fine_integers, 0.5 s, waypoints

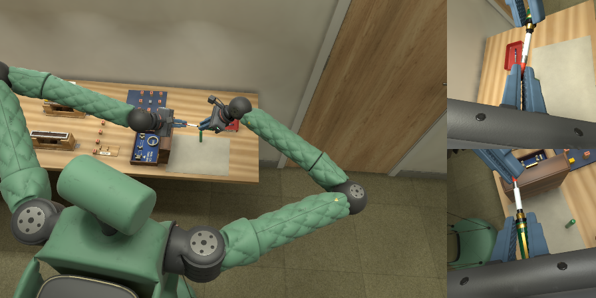R 640 -128 303, 0 68 -73, 100 0 0, 15. L 639 -46 297, 50 -66 -56, -74 0 -67, 4. Camera -223 -296 1482, 55 4 -84, 17 -98 6
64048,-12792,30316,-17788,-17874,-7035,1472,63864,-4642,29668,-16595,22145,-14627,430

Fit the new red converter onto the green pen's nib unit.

64068,-12810,30304,-17781,-17875,-7036,0,63800,-5155,29707,-16598,22144,-14620,0
